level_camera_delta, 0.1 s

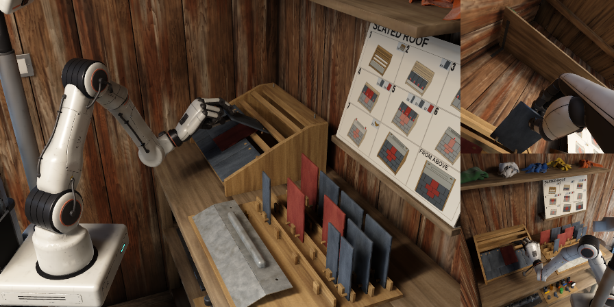R -36 677 1606, 92 20 33, 19 -98 6, 0, tips 22 55 176, 33 77 178, 10 76 179, -14 61 80, -31 60 72. Base. Camera 928, -2 46 89, 100 4 0

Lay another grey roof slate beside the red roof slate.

R508515502501501499499t502525490i497486494m498485492r500500500l501500500 B500500500
